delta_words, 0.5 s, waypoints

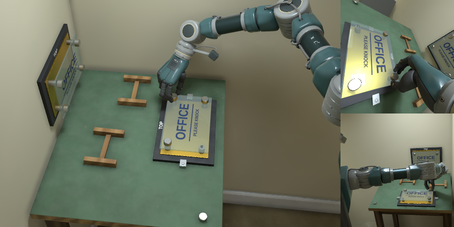R 23 1007 1024, 0 100 0, -68 0 -74, 26, tips 15 26 125, 23 67 125, 7 67 125, -10 40 66, -22 39 60. Base. Camera 1919, 1 73 68, 100 -1 0

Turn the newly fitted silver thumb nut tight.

R right 1 down 1 near 1 cw 3 close 21t500503499i500493500m500493500r500500500l500500500 B500500500
